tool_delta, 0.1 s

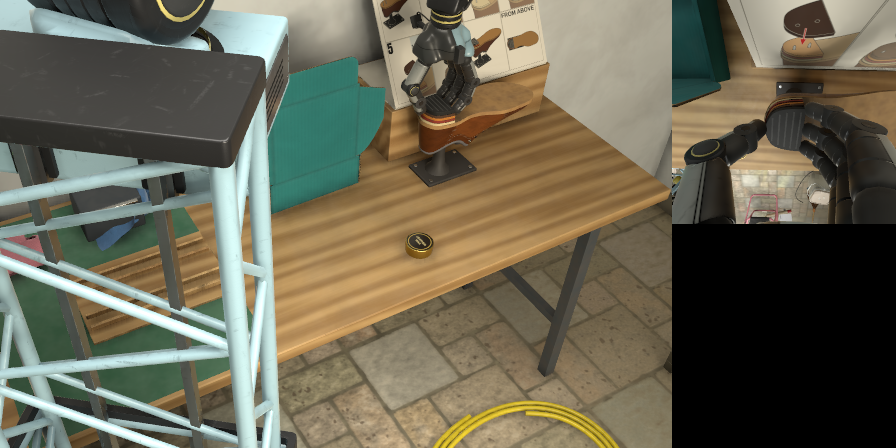R 224 902 1381, 0 100 0, 89 0 46, 46, tips 0 -36 176, 30 35 178, 0 34 178, -30 33 178. Base. Camera 1095, 1 67 74, 100 -2 0

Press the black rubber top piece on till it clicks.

R500501497500500500485t500521494i500487497m500488498r500489498 B500500500
